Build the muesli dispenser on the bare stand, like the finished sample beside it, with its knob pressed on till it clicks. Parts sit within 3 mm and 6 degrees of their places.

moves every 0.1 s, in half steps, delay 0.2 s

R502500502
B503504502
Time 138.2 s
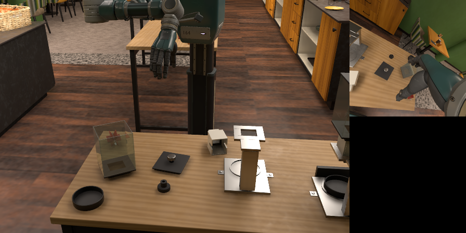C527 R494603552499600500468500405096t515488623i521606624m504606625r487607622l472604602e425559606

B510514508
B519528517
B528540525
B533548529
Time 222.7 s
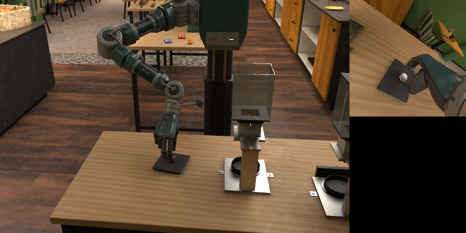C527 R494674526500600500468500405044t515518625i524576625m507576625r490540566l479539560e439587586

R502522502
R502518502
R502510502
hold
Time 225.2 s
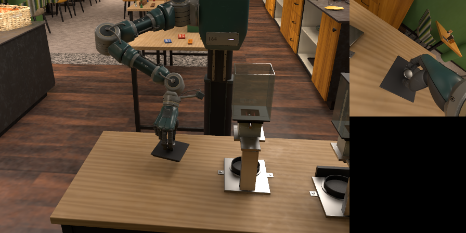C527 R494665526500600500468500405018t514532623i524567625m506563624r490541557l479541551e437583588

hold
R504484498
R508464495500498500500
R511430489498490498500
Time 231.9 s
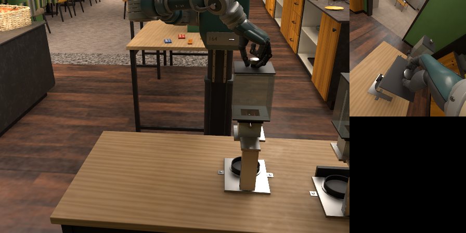C527 R559584508500600507599501488018t515531623i525566625m506563624r490543556l478542551e475549557

Rt500499500i500502500m500503500
Rt500497500i500502500m500503500
Rt501488501i499509500m500511501r500500503l500499503
Rt501480501i499517500m500519501r500499504
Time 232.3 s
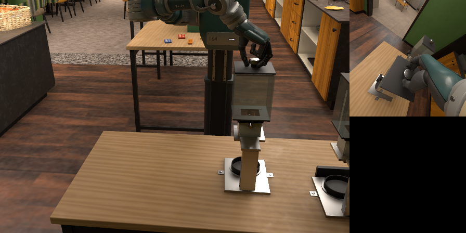C527 R559584508500600507599501488022t514530623i525569625m506564624r490543556l478542551e475549557

Rt501474500i499521500m501525501r500498507l501498506
R504502502t501479499i499509500m500521500l500499504
Rt500492499i500499500m500514499r500500503l500500503
Rt499504500m500508500r500500502l500500502
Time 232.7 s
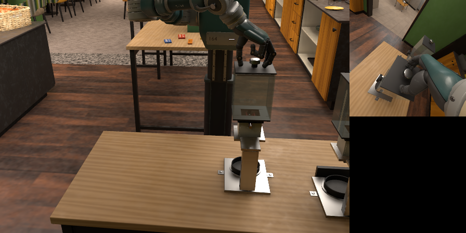C527 R559584508501600507599500488057t515511624i524586625m506581624r490541560l478540554e475549557

Rt499507501i500497500m500503501r500500502
Ri500498500m500502501r500499502l501499502
Rt501517500i499492500m500491501r500500499l501500500
Rt502528497i499486499m500483499r500500497l501500497
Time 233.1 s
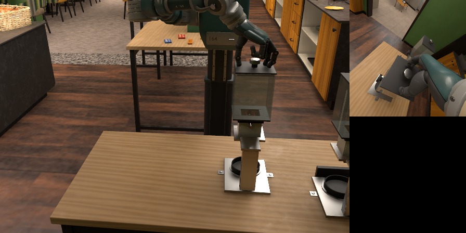C527 R559584508501600507599500488069t515506624i524585625m506594624r490541565l478540558e475549557

Rt502531494i499486498m500480498l501500497
Rt501514496i500495499m500485498r500500497l501500498
R502496502t499477502i501512501m500504502r500500502l500500502
R502484502t499469503i501515501m500511503r500500502l500500502
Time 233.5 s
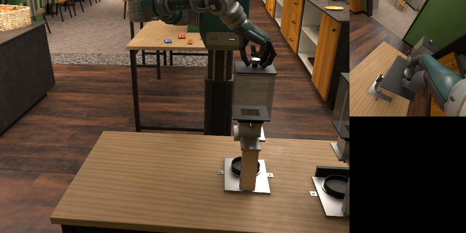C527 R559584508501600507599500488026t516533622i523572624m506577623r490540562l479539556e475549557

R502470502m500513503
R500454504t500494500i500503500m500505500r500500502l500500502
R486450505t500503500i500499500m500500499
R466454506m500498499
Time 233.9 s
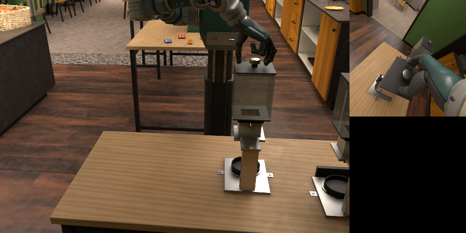C527 R559580508501600508599500488067t515504624i524586625m506586626r490540564l479539558e475548557

R448464506i500499500
R440468508t500501500e465490520
R439470510e464488523
R439472510e466490522
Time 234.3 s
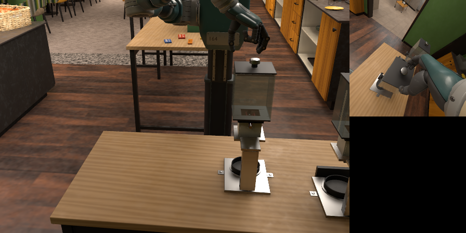C527 R551572509501600507599500488061t515509624i524585625m506585625r490540566l479539560e472545559

R446474508
R458480507
R476486506
R492494505
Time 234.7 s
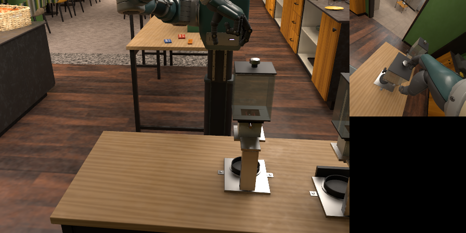C527 R539566510501600507599500488061t515509624i524585625m506585625r490540566l479539560e465543564

R500498502
hold
hold
hold
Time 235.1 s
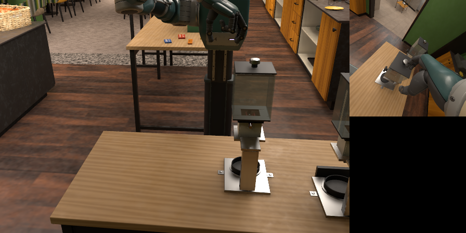C527 R536565511501600507599500488061t515509624i524585625m506585625r490540566l479539560e463543565

hold
hold
R504500504
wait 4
R504500502
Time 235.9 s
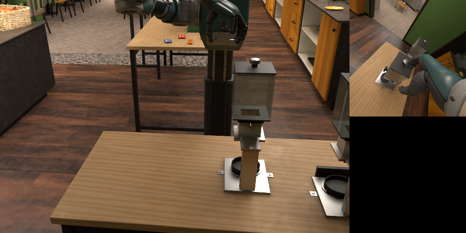C527 R537565511501600508599500488061t515509624i524585625m506585625r490540566l479539560e463543565

hold
hold
hold
hold
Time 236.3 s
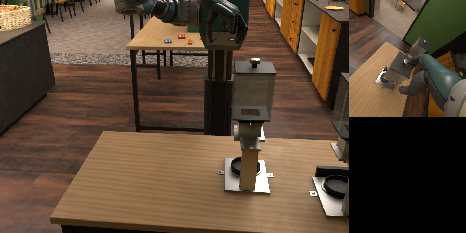C527 R537565511501600508599500488061t515509624i524585625m506585625r490540566l479539560e463543565

hold
hold
hold
hold
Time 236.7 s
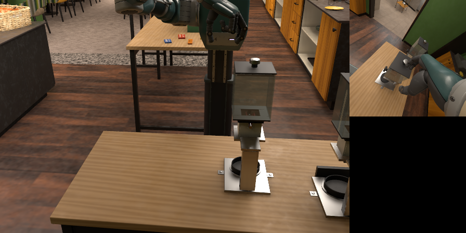C527 R537565511501600508599500488061t515509624i524585625m506585625r490540566l479539560e463543565

done
